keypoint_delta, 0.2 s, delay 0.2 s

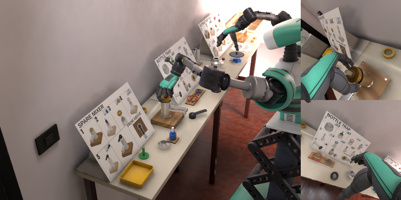R 412 748 1821, 0 100 0, -78 0 62, 96, tips 15 -12 123, 21 106 124, 4 106 125, -13 107 122, -28 104 102. L 50 926 1574, 0 100 0, 79 0 61, 53, tips 15 -12 125, 24 -80 126, 6 -80 125, -10 -42 57, -22 -41 52. Camera 1071, -2 51 86, 100 3 0

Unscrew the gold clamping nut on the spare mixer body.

R500500500499500500499500501 L499500500509499438491499562t500499500i499499500m500499500r500501507l500502505
